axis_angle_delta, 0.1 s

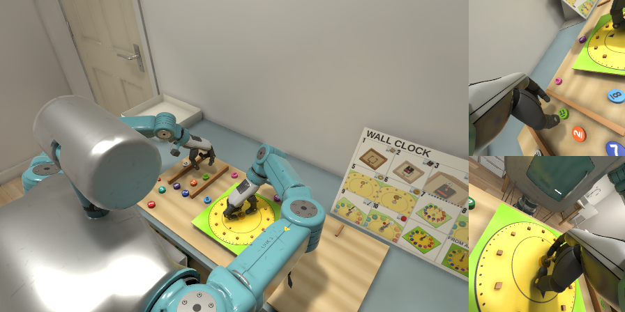R 477 -4 42, 0 1 -100, -89 46 0, 17, tips 17 24 107, 17 69 108, 7 44 74. L 557 234 81, 0 0 -100, -91 42 0, 21, tips 15 -22 124, 15 -72 126, 6 -44 74. Base. Camera -8 -421 801, 58 52 -62, 64 -77 -4

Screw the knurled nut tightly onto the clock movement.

right position: -0.1 0.0 0.0; rotation: -0.02 -0.02 1.00 27.5; gripper: 1.6; thumb: 0.0 0.0 0.0; index: 0.1 0.0 0.0; middle: 0.0 0.0 -0.1
left position: 0.0 0.0 0.0; rotation: -0.99 -0.05 -0.09 0.1; gripper: 2.1; thumb: 0.0 0.1 0.0; index: 0.0 -0.1 -0.1; middle: 0.0 0.0 0.0
